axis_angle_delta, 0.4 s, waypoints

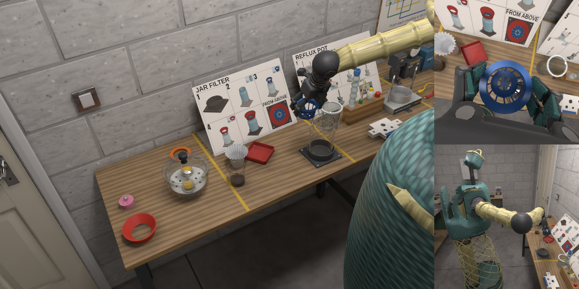R 657 -400 245, 37 -13 -92, -34 -94 -1, 84. Base. Camera -19 521 1043, 61 -45 -65, -66 -75 -10

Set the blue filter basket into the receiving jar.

position: -4.3 -5.4 -1.0; rotation: -0.10 0.13 -0.99 2.6; gripper: 7.4
base: 0.0 0.0 0.0
